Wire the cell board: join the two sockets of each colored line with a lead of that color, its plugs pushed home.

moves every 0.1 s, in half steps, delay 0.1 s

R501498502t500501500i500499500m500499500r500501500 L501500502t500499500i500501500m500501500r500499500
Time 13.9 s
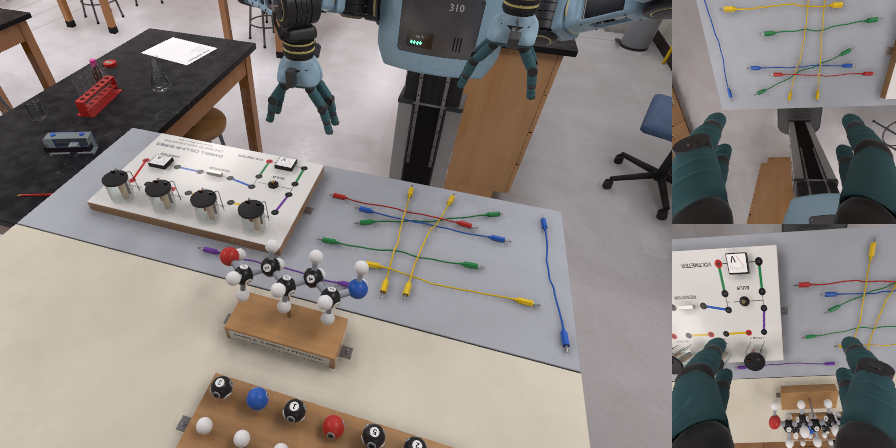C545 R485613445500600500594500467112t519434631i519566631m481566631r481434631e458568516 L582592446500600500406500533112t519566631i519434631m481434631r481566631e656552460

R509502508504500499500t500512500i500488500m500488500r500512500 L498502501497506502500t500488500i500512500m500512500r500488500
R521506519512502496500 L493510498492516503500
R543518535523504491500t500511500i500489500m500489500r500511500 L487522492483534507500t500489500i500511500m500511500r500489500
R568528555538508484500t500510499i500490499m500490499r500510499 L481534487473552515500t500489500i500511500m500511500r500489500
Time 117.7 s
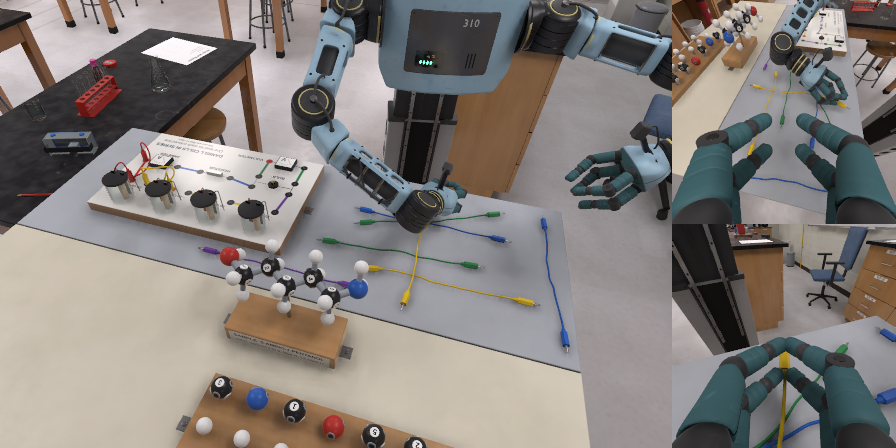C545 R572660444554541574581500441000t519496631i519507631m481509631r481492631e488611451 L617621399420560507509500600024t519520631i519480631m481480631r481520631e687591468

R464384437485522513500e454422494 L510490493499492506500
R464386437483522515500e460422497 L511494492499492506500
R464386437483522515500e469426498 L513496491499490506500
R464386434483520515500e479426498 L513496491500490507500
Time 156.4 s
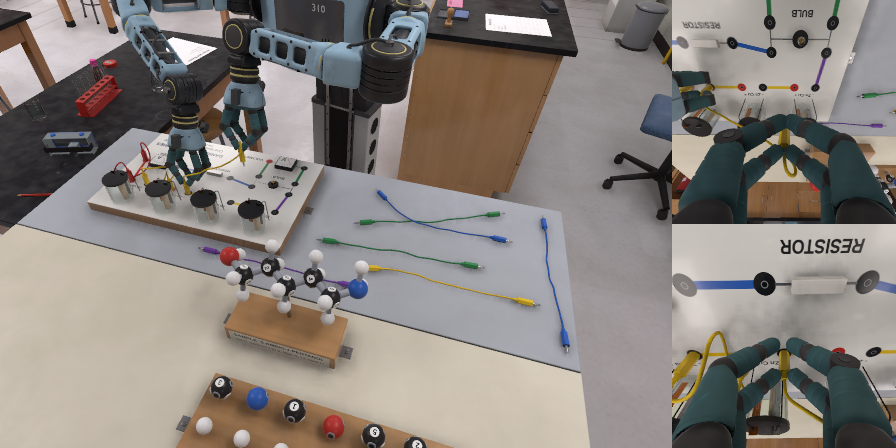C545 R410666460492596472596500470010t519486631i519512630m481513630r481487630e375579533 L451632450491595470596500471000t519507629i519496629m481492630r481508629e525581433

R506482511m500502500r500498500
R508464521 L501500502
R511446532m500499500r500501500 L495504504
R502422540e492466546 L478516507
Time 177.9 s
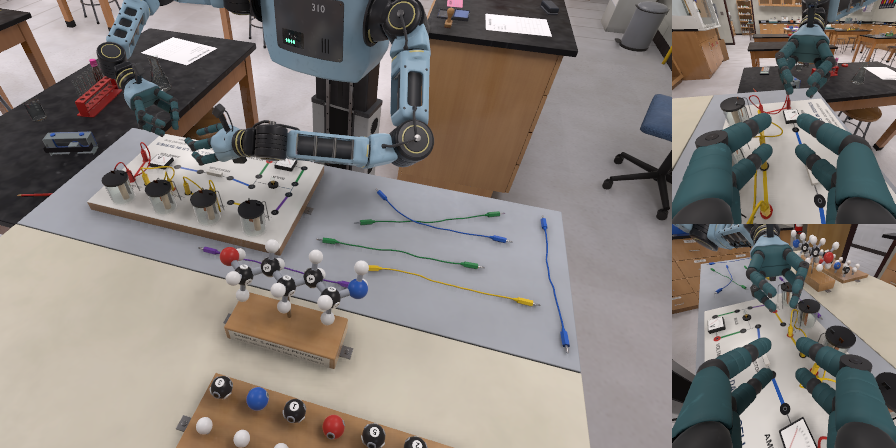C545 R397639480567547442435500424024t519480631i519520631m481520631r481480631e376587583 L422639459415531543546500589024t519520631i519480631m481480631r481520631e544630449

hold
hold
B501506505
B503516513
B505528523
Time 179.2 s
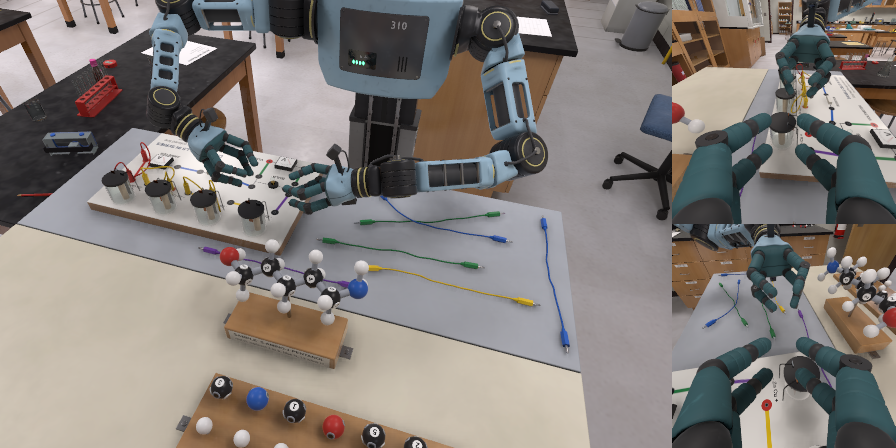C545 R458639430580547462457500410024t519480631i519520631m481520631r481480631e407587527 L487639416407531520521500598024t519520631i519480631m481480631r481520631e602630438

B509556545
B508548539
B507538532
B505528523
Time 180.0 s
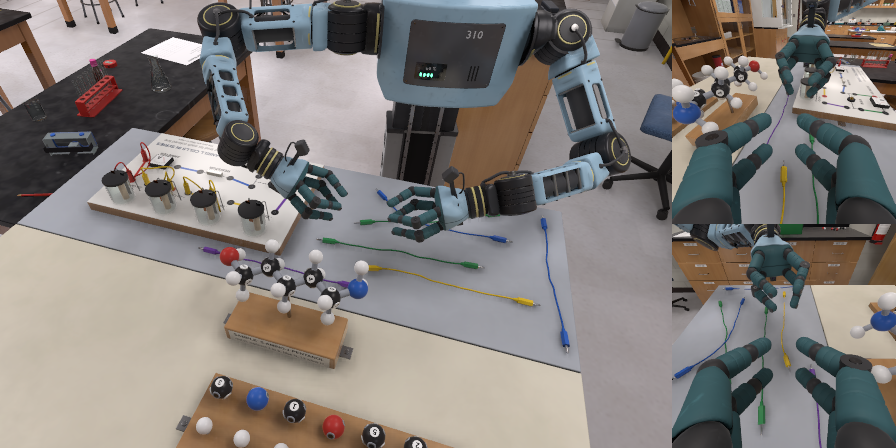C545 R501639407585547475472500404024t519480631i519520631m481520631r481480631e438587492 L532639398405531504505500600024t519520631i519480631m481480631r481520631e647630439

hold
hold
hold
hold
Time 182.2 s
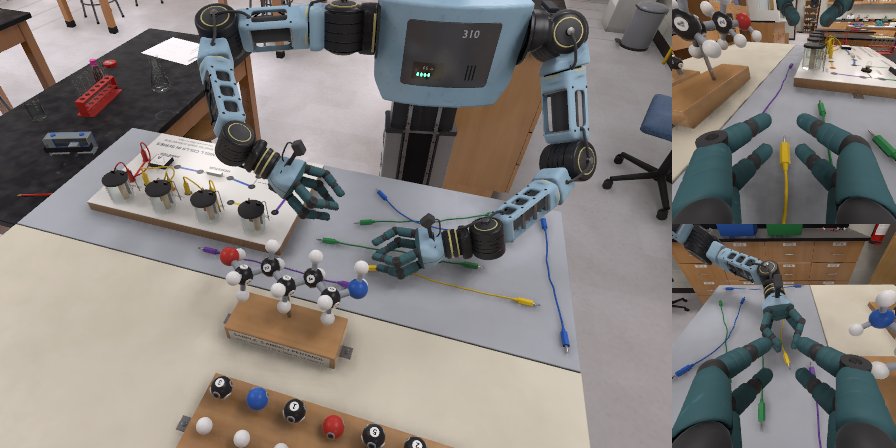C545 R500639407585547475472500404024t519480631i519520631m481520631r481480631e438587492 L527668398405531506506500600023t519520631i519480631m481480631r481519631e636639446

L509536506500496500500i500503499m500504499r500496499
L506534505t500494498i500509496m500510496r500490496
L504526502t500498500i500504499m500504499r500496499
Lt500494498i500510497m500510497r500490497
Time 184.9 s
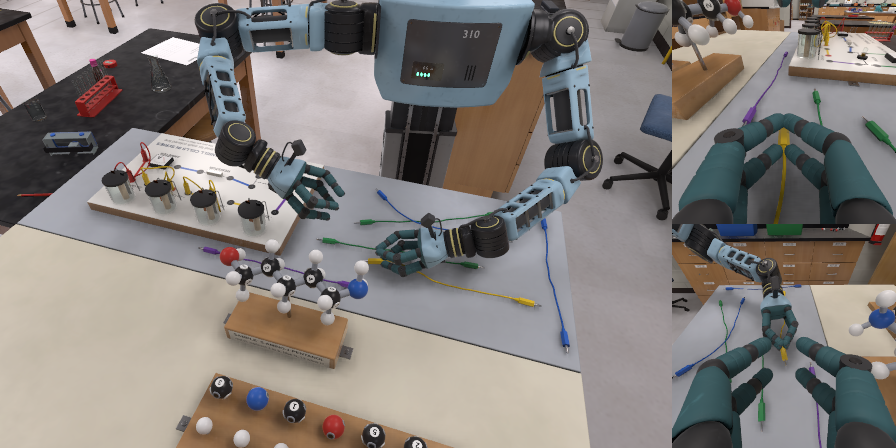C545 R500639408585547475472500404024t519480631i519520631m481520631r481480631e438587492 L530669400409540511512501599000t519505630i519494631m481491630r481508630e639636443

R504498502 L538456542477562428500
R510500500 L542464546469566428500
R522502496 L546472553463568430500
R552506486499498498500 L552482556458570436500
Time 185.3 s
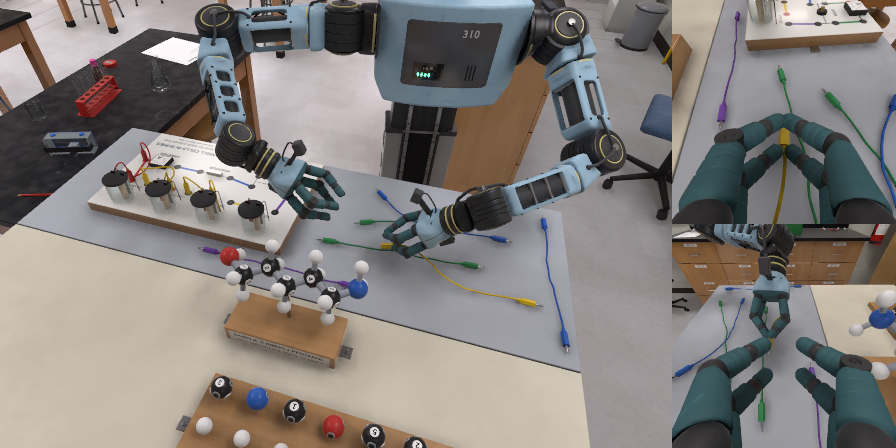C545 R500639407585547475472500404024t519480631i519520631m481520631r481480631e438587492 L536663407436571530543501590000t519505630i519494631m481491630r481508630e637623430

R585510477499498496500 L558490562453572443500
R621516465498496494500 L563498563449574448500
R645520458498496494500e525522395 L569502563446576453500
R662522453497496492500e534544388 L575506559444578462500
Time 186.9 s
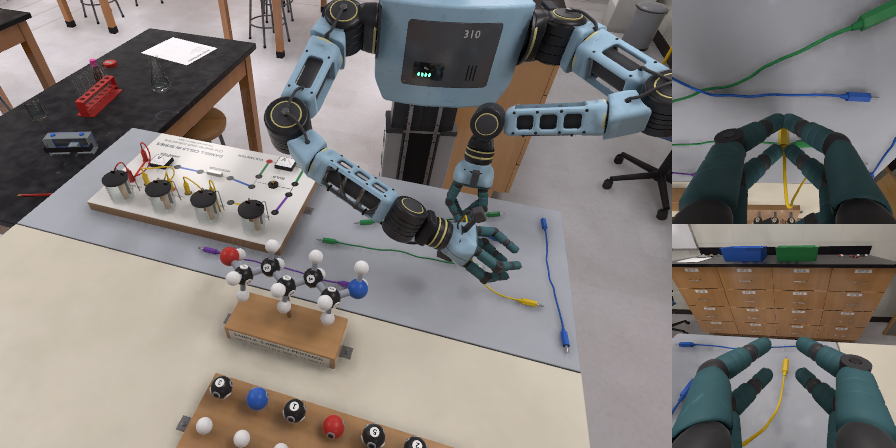C545 R589653380593533482481500402024t519480631i519520631m481520631r481480631e481614438 L577663426492596473596500472000t519505630i519494631m481491630r481508630e652589423

R544572490
R519568499
R506554501
R500534503
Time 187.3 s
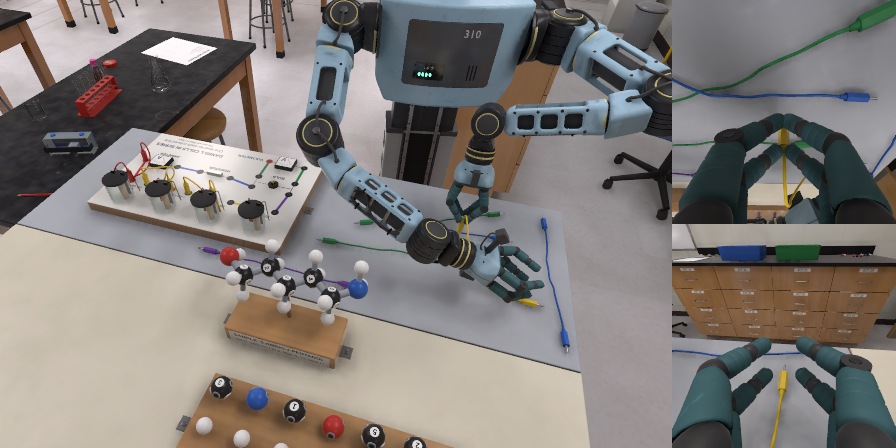C545 R599663377593531482481500402024t519480631i519520631m481520631r481480631e495623439 L577663426492596473596500472000t519505630i519494631m481491630r481508630e652589423

R500516503500500500500
L500498503
hold
hold
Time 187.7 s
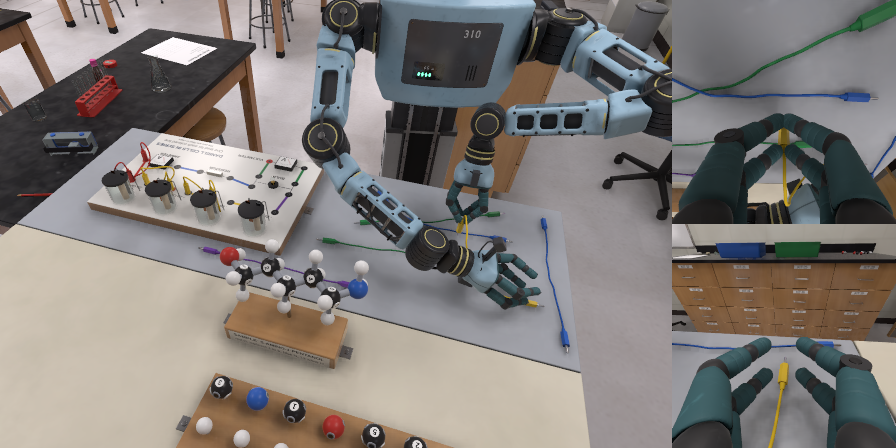C545 R599667377593531482481500402024t519480631i519520631m481520631r481480631e498625440 L577663426492596473596500472000t519505630i519494631m481491630r481508630e652589423

hold
hold
hold
R496498501 L497500502
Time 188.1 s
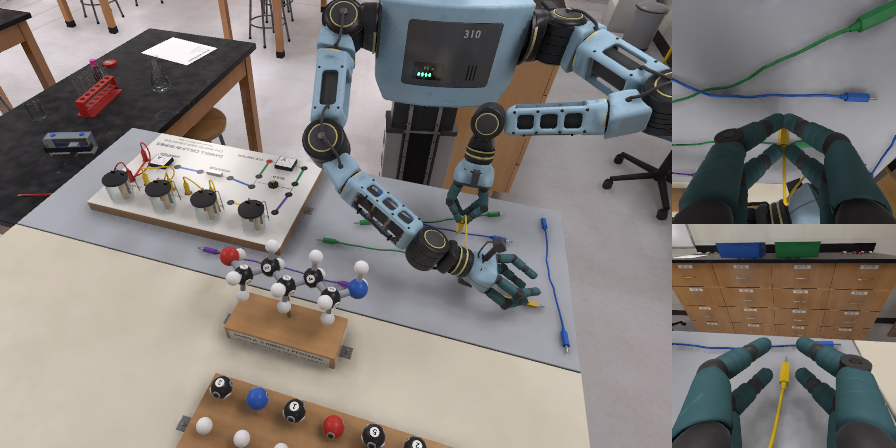C545 R599667377593531482481500402024t519480631i519520631m481520631r481480631e498625440 L577663426492596473596500472000t519505630i519494631m481491630r481508630e652589423

hold
R496498501
hold
hold
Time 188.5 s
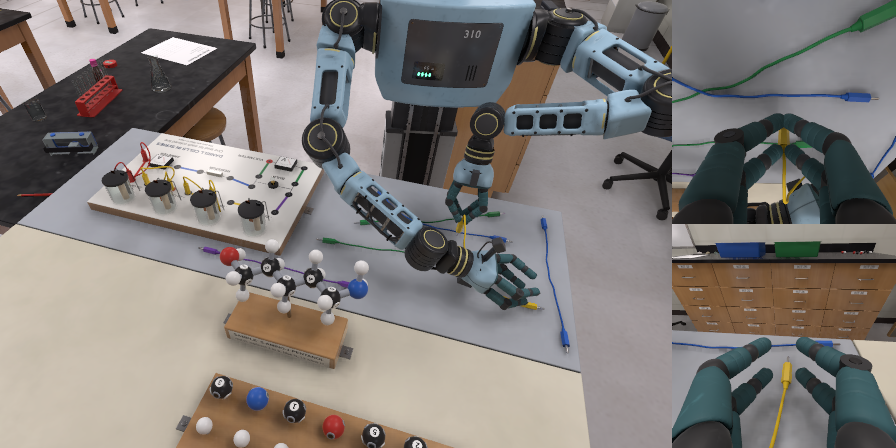C545 R599667377593531482481500402024t519480631i519520631m481520631r481480631e498625440 L577663426492596473596500472000t519505630i519494631m481491630r481508630e652589422

R501508502500508500500t500504500i500495500m500496500r500505500
R501518502500516500500m500495500
R501532502500518500500t500504500r500505500
R501536502498514501500t500501500i500497499m500497499r500503499
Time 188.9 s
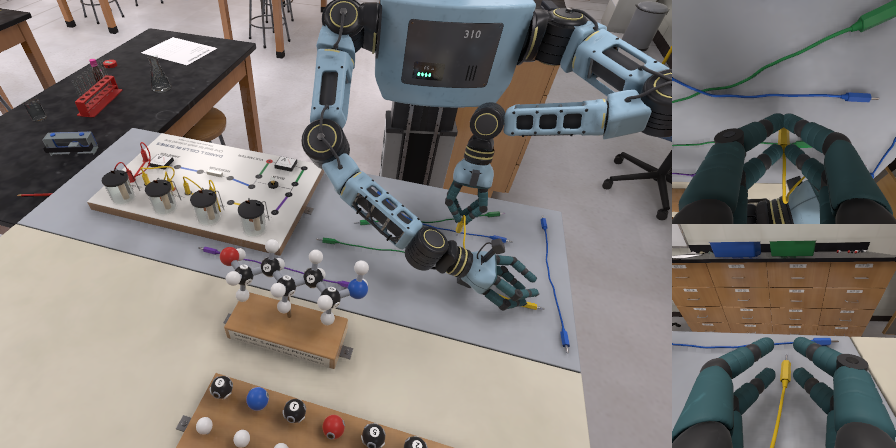C545 R599669377592531478476500403017t519483631i519516631m481517631r481484631e497626441 L577663426492596473596500472000t519505630i519494631m481491630r481508630e651589422

R501534502t500505498i500491497m500491497r500509497
R501526502t500502500i500496499m500496499r500504499
R500516503500502500500t500506498i500490497m500491497r500510497
Rt500497501i500503501m500503501r500497501
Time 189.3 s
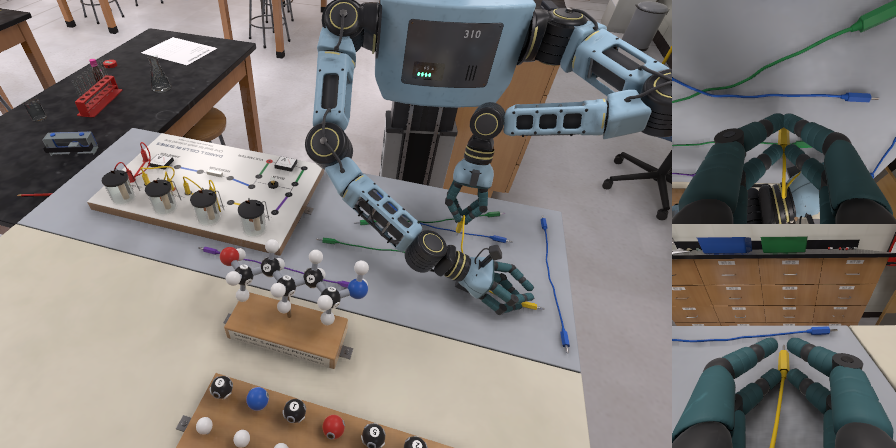C545 R599674376591531473472500404008t519487630i519510629m481511629r481490629e499629443 L577663426492596473596500472000t519505630i519494631m481491630r481508630e651589422

Rt500498501i500505502m500504502r500495502
Rt500501501i500500502r500495502
Rt500503501i500498501
R500500503t500504501
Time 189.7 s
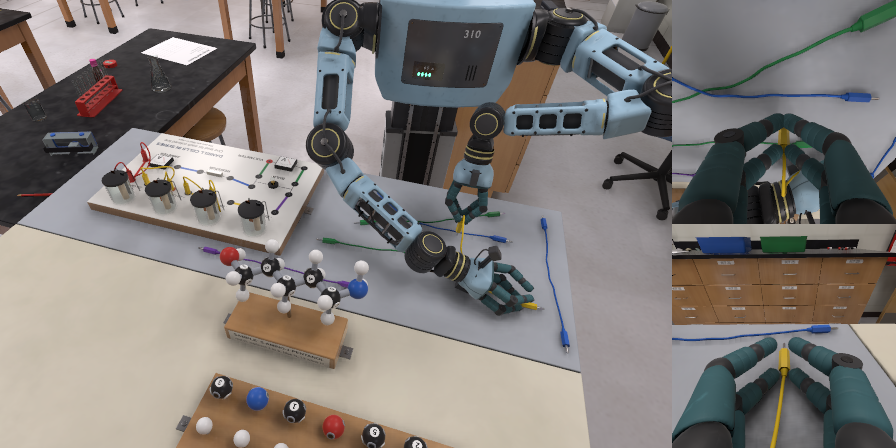C545 R599675376591531473472500404008t519487631i519511631m481513631r481487631e500630444 L577663426492596473596500472000t519505630i519494631m481491630r481508630e651589422

Rt500504500i500496500
Rt500505500i500496500
Rt500506499i500496500
Rt500501500i500499500m500499500r500501500
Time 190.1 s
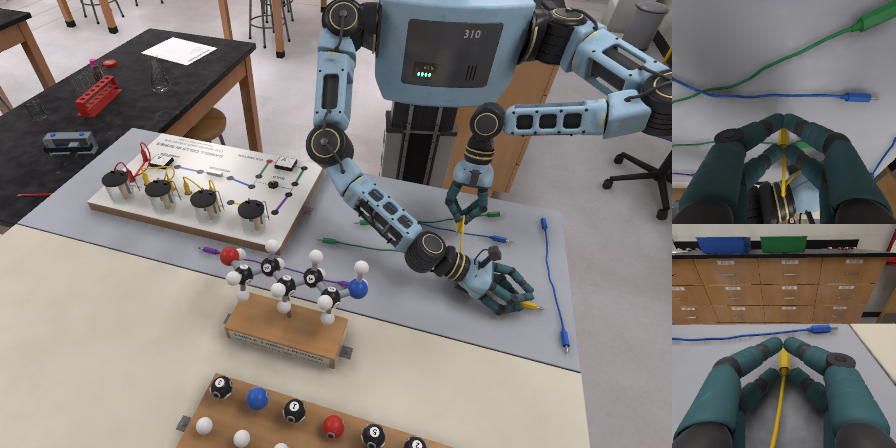C545 R599675376591531473472500404000t519492631i519507631m481513631r481487631e500630444 L577663426492596473596500472000t519505630i519494631m481491630r481508630e651589422

Rt500504498i500493497m500492498r500507498
Rt500503498i500495497m500494498r500506498
Rt500507497i500489495m500489496r500511496
Rt500506498i500491496m500492497r500508497
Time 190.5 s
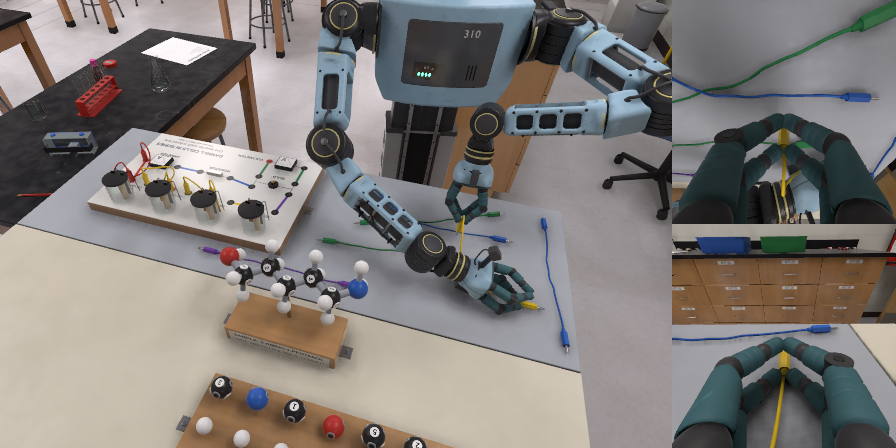C545 R599675377591531473472500404000t519493631i519506631m481510630r481490630e500630444 L577663426492596473596500472000t519505630i519494631m481491630r481508630e651589422

Rt500510495i500484492m500486494r500514494
Rt500512494i500482490m500484492r500516492
Ri500482490m500484492
hold
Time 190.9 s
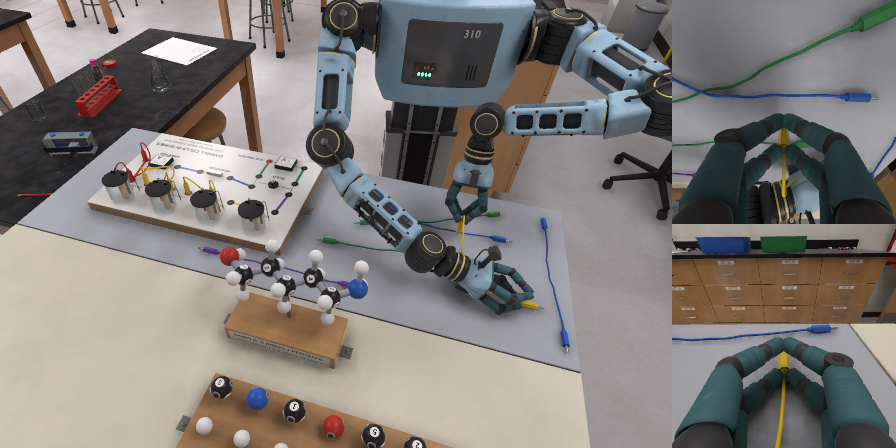C545 R599675377591531473472500404000t519495630i519505630m481509630r481492629e500630444 L577663426492596473596500472000t519505630i519494631m481491630r481508630e652589422

R498498501
R498490501
R497478502
R486452505 L503498498
R470428510 L509496496e510484503
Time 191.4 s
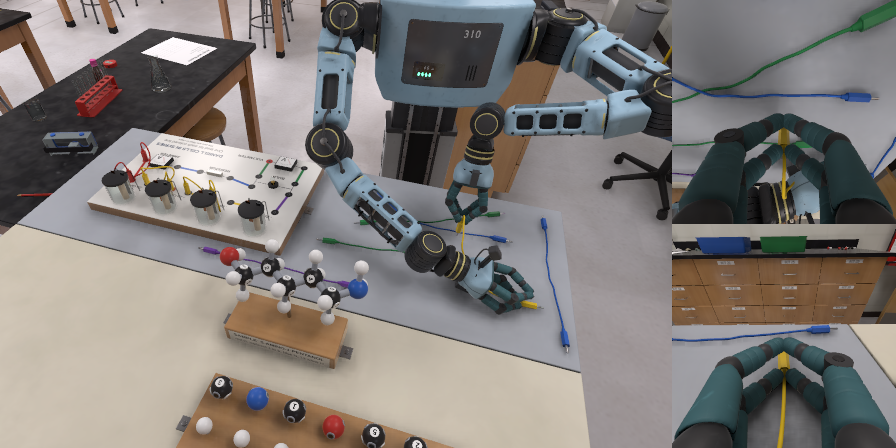C545 R599674376591531473471500404000t519495630i519505630m481509630r481492629e499629443 L577663426492596473596500472000t519505630i519494631m481491630r481508630e651589422

R441406518 L519494489e515464504
R415390526 L528492484500498500500
R392380532 L533490478e518434511
R380374536500494500500 L535490474500496500500e517426513
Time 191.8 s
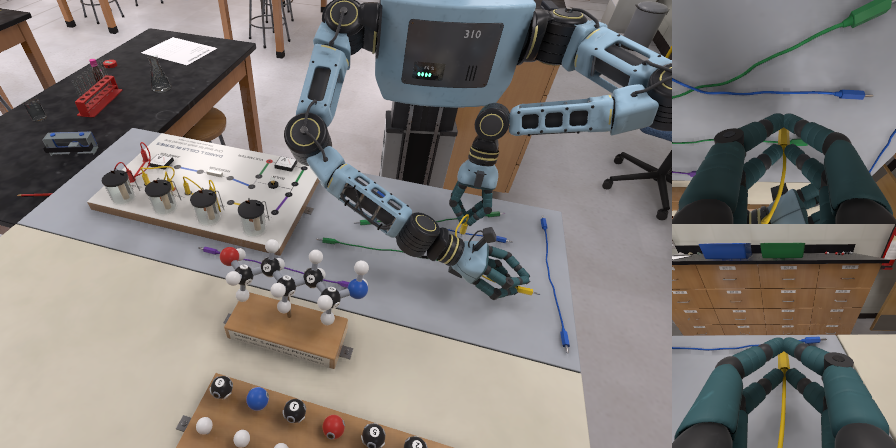C545 R591661378591531472471500404000t519495630i519505630m481509630r481492629e485621441 L579663424492596473596500473000t519505630i519494631m481491630r481508630e654585423

R380366539500490500500 L525490469500494500500e503428508
R385362543500482497500 L513492468499492498500e494444502
R395362543500470497500 L500496463499492498500e485462496
R405370543500456500500 L492498459499490498500e480476493
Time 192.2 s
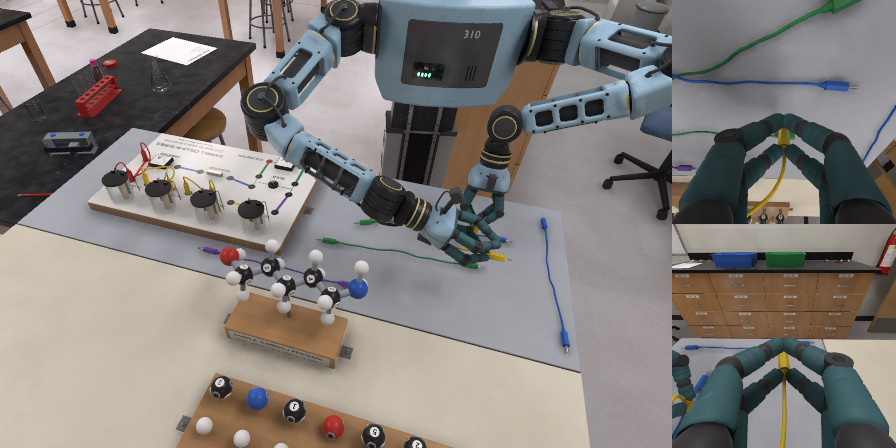C545 R573641383592531475474500403000t519495630i519505630m481509630r481492629e465607445 L584662420493596473597500475000t519505630i519494631m481491630r481508630e655575425

R416386542498436501500 L488498454500488500500e480484493
R430404539500420503500 L487496452500486500500e477490492
R440426534498406507500e556488444 L485494456498484501500
R449448528497398512500e588482420 L482492461497484500500
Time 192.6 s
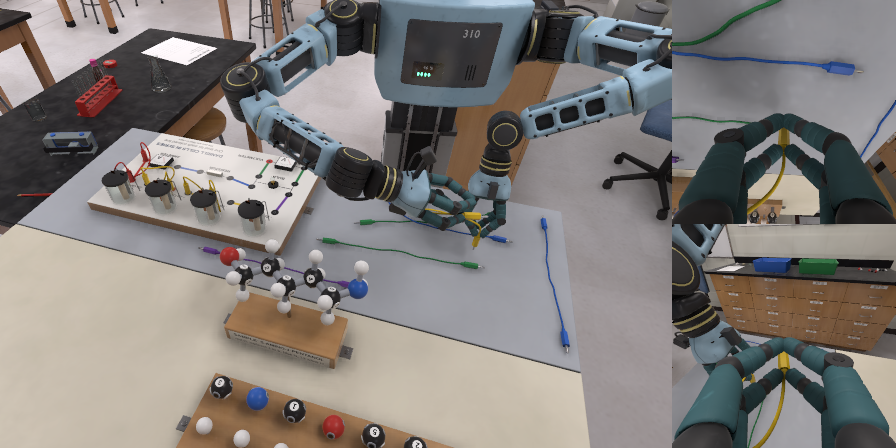C545 R559623390595533502502500400000t519495630i519505630m481509630r481492629e458600448 L582661413495596473598500481000t519505630i519494631m481491630r481508630e652571424

R454468522493396520500m500484492 L477488469497482500500
R457482516486398528500 L475482476498482501500
R459488512473404535500e623436424 L471474484498480501500
R458492511462410540500e611424438 L471466491498480501500
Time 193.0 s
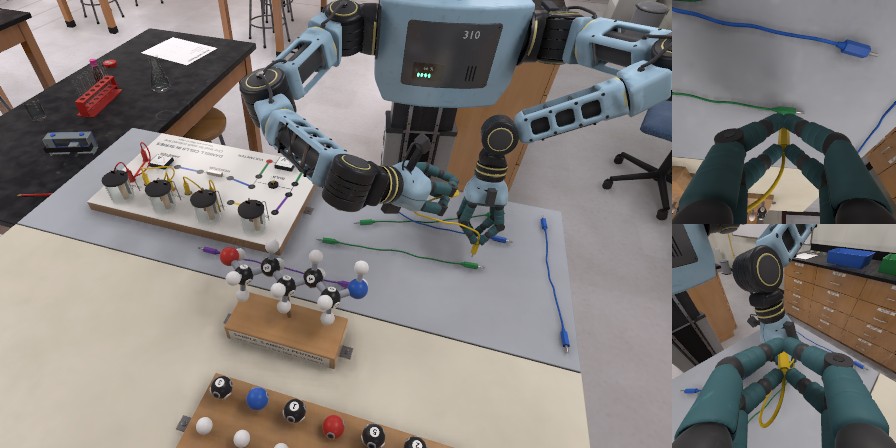C545 R550617394577542548553499415000t519495630i519505630m481509630r481492629e472596436 L579660407498596472600500490000t519505630i519494631m481491630r481508630e648571422

R456492508451414541500e586420462 L469460498498480501500
R455494506442418540500e556424478 L468454501497478500500
R454498502434422536500e522418496 L472448503497478500500
R456504500429426532500e495422506 L478442504497478500500
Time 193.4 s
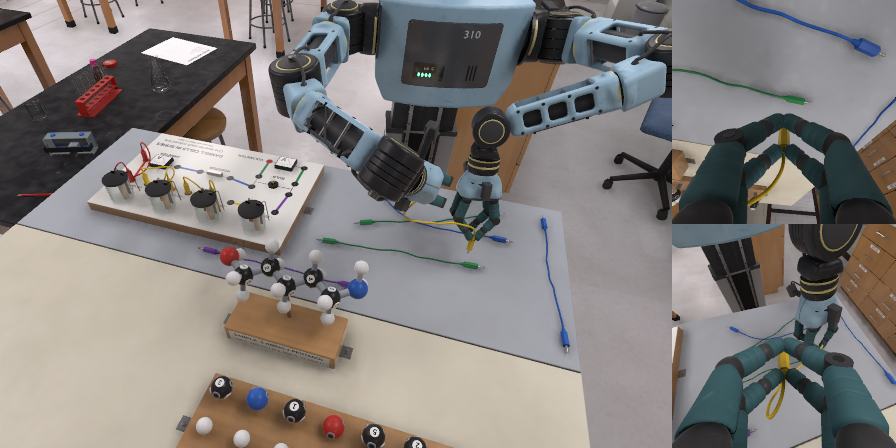C545 R543617396539568562586498449000t519495630i519505630m481509630r481492629e485585429 L574654405501596471600500502000t519505630i519494631m481491630r481508630e643569421

R459514495422432525500e465430520 L488434504498478501500
R465522493417436519500 L498428507500478500500
R470528490413438510500 L503420508500476500500
R471530487412440502500 L509418508499476498500
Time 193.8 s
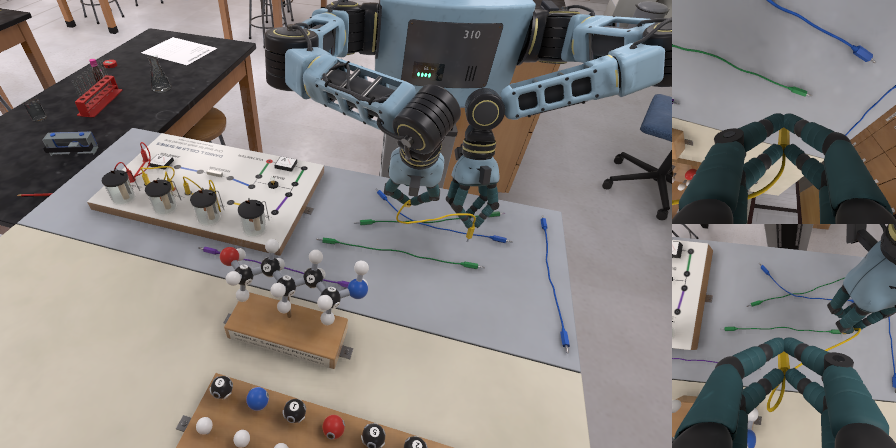C545 R535620394506593537599499486000t519495630i519505630m481509630r481492629e481574431 L572644405504595470599500514000t519505630i519494631m481491630r481508630e641564422

R472532486414442494500 L509418508499476498500
R474530485420446489500 L510422507499478498500
R479524488434456489500 L508436507500482500500
R486518491452468488500 L506452505500486500500
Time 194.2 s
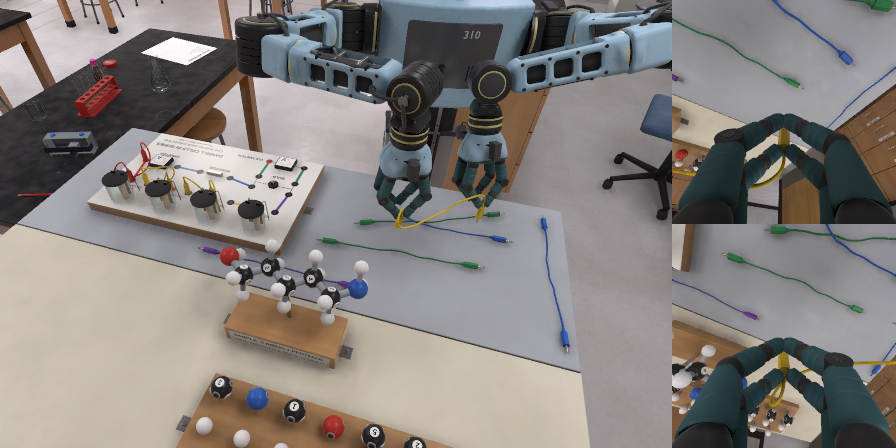C545 R530625390502600491598499519000t519495630i519505630m481509630r481492629e467573440 L573631406508595471596500527000t519505630i519494631m481491630r481508630e642559424

R492510496471480491500 L505472504
hold
L503494500
hold
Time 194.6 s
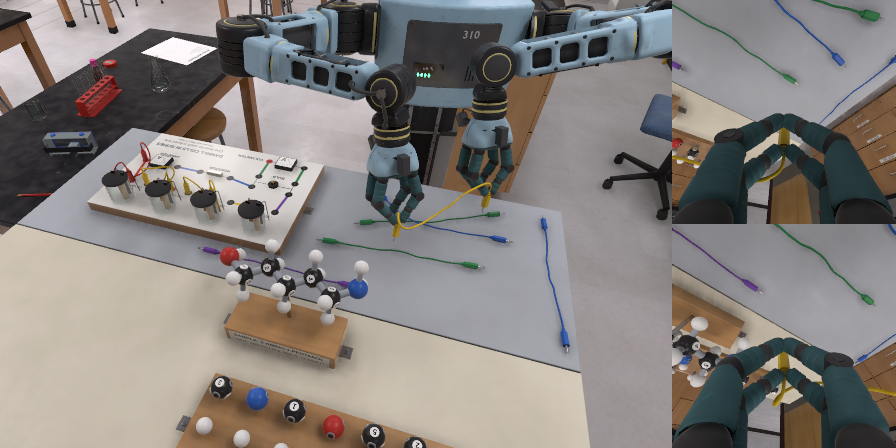C545 R529628388510595472595500533000t519495630i519505630m481509630r481492629e459576446 L574625407510595471595500533000t519505630i519494631m481491630r481508630e643556425

hold
hold
hold
R502500503
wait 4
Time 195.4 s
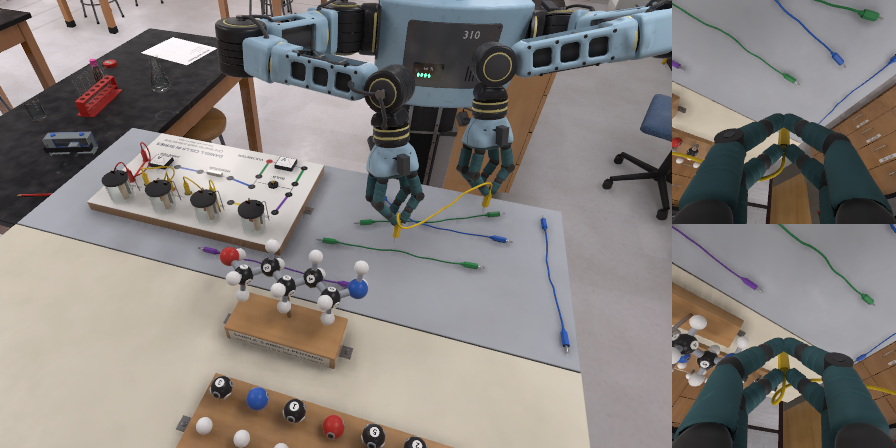C545 R529628388510595471594500533000t519495630i519505630m481509630r481492629e459576446 L574625407510595471595500533000t519505630i519494631m481491630r481508630e643556425

R501500502 B500497493
B499493481
B497489468
B496484456
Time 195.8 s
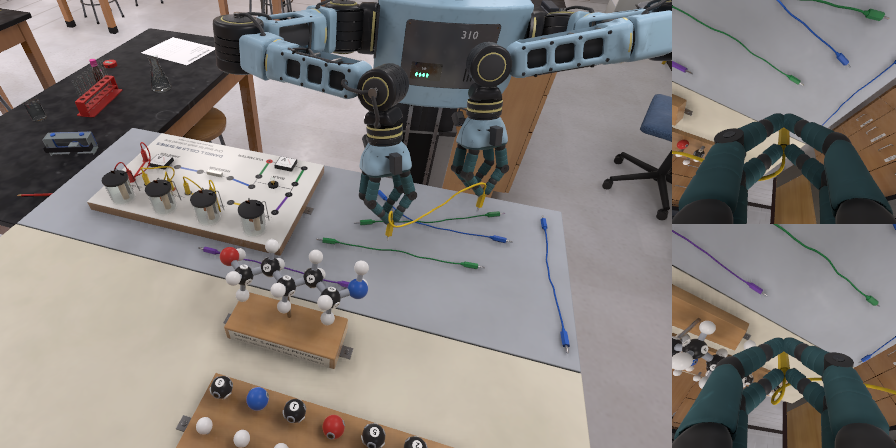C545 R524628390509595471595500530000t519495630i519505630m481509630r481492629e456576449 L569625407509595471596500529000t519505630i519494631m481491630r481508630e640556424

B496480445
B495477436
B494475429
B494473425
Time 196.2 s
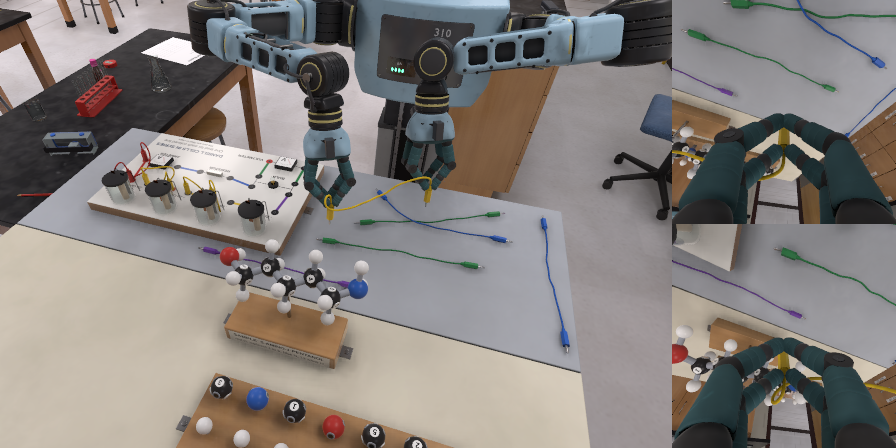C545 R495628402504595470599500513000t519495630i519505630m481509630r481492629e440576469 L543625411504595470599500512000t519505630i519494631m481491630r481508630e618556416

B494473424
B493473425
L502498503498500501500 B493474427
B494476433
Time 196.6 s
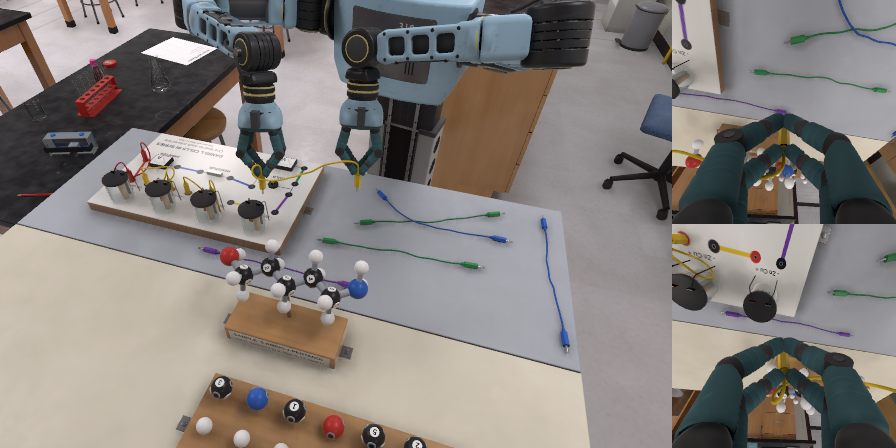C545 R461628425497595469600500490000t519495630i519505630m481509630r481492629e424576503 L510625423497595470599500490000t519505630i519494631m481491630r481508630e585556411

B496479441
L506500498 B497483451
B497487462
B498491475
